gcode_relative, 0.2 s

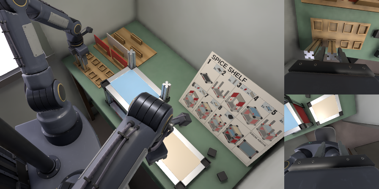R 303 -170 1144, 0 0 -100, 1 -100 0, 42. L 237 488 866, 0 0 -100, 35 -94 0, 42. Base. Camera 211 -342 1746, 22 49 -85, 92 -40 0

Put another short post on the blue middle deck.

T2 G91 G1 X0.4 Y-0.4 Z0.2 A0.0 B0.0 C0.0 S1.6
